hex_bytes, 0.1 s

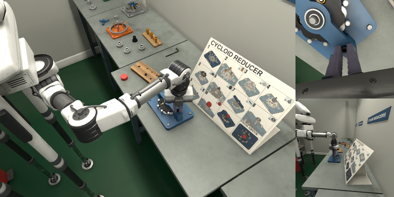R 66 764 556, 0 100 0, 100 0 -2, 10. Base. Camera 846, -7 77 63, 100 9 0

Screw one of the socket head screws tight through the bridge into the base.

80A7FC80180280286FC4B800800800
